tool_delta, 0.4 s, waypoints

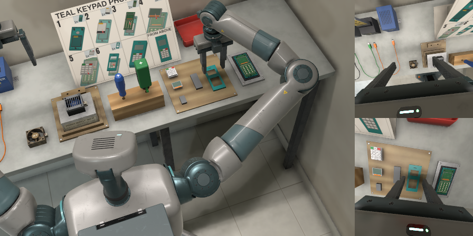R 57 1224 1055, 1 100 1, 95 -1 31, 60. L -595 1022 917, 0 100 0, 95 0 31, 128. Base. Camera 1286, -5 83 56, 100 6 0

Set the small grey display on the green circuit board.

R502387503501500500500 L500500500500500500500 B500500500
